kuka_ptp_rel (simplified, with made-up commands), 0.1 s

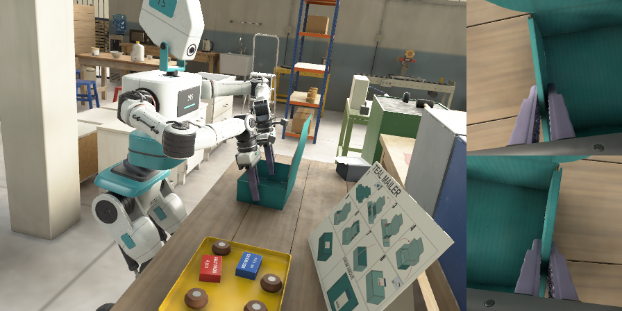R joints 85 39 -87 114 -110 87 -105, 474 -135 32, 28 0 -96, 0 -100 0, 10. L joints 97 34 -99 112 -103 80 -100, 475 114 42, 29 0 -96, 0 -100 0, 12. Torso joints 250. Base. Camera 717 -1333 579, -26 91 -32, 95 30 9

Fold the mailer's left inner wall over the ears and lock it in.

R: GRIP(8.7)
L: GRIP(9.1)
